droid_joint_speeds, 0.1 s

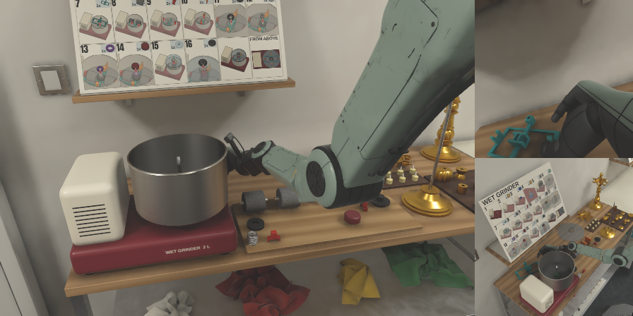R joints 44 22 54 54 -26 6, 682 -391 62, 76 32 -57, 38 -93 -1, 24, tips 20 26 149, 20 86 150, 8 52 90, -14 48 80. Torso joints 789. Base. Camera 115 381 562, 45 -78 -43, -87 -49 -3

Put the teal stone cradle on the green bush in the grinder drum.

[-0.05, 0.12, -0.41, 0.64, 0.12, -0.71, 0.80, 0.000, 0.000, 0.000, 0.000, 0.000, 0.000, 0.000, 0.000, 0.000, 0.000, 0.000, 0.000, 0.000, 0.000, 0.000, 0.00]
